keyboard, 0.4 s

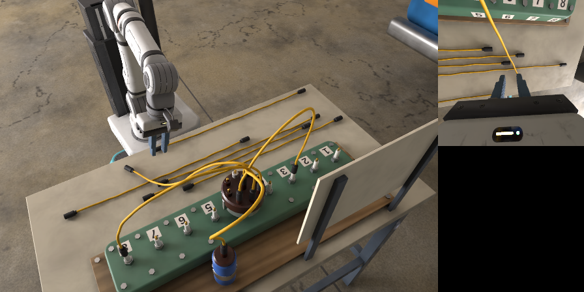R -191 710 607, -17 97 -17, -82 -24 -52, 24. Base. Camera 867, -2 76 65, 100 3 0

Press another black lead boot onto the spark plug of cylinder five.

> a62 f32 w22 i13 q9 j4
